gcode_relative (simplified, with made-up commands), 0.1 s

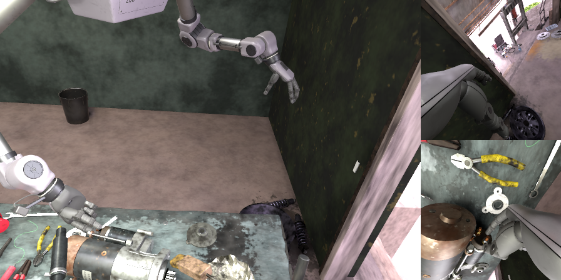R 196 -391 48, 94 18 -30, -34 25 -91, 8, tips 15 30 124, 22 63 126, 5 43 75, -11 40 67, -27 38 60. L 429 403 187, 0 0 -100, -100 0 0, 96, tips 15 12 123, 26 -105 124, 5 -106 125, -16 -106 122, -40 -102 103. Base. Camera 670 -751 706, -35 76 -55, 88 46 7

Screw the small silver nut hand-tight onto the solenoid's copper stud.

T1 G91 G1 X0.5 Y0.0 Z-0.7 A3.5 B-1.2 C-1.5 S8.1
